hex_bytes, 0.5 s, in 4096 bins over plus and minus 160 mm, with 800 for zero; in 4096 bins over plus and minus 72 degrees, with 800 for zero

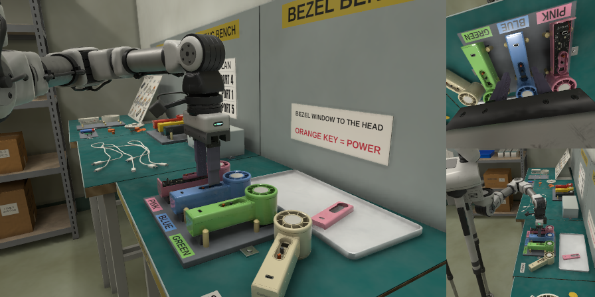R -38 197 557, -1 100 0, -46 0 89, 46. Base. Camera 290, -1 26 97, 100 4 0

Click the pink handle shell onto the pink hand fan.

4175777968067F7763958800800800
